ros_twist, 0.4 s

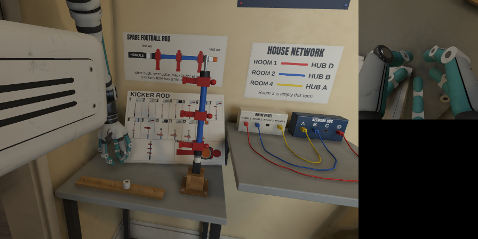R 595 185 31, 2 -12 -99, 42 90 -10, 38, tips 0 -27 146, 25 -8 147, 16 22 146, -16 22 146, -26 -8 147. Base. Camera 15 -215 422, 92 25 -31, 28 -96 5

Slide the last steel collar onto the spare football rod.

twist: {linear: {x: 0.000, y: 0.001, z: 0.013}, angular: {x: 0.00, y: 0.00, z: 0.00}}
gripper: {position: 0.037}
thumb: {thumb_x: 0.000, thumb_y: 0.000, thumb_z: 0.000}
index: {index_x: -0.002, index_y: 0.001, index_z: 0.000}
middle: {middle_x: -0.003, middle_y: -0.003, middle_z: 0.001}
ring: {ring_x: 0.000, ring_y: 0.000, ring_z: 0.000}
little: {little_x: 0.003, little_y: 0.000, little_z: 0.000}
cmd_vel: {linear: {x: 0.000, y: 0.000}, angular: {z: 0.000}}
